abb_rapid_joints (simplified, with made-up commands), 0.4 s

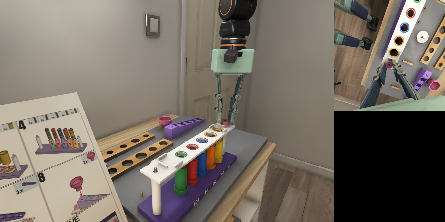R joints -24 16 -41 122 15 47 26, 408 -77 161, 0 1 -100, 79 61 1, 22. Torso joints 341. Base. Camera 193 414 345, 64 -70 -32, -74 -67 -1
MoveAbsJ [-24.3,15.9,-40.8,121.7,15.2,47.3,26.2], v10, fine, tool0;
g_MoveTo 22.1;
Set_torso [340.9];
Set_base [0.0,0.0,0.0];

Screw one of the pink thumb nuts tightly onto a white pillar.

MoveAbsJ [-34.5,18.6,-52.5,122.2,21.0,48.1,72.2], v150, fine, tool0;
g_MoveTo 17.5;
Set_base [-0.3,0.1,0.0];
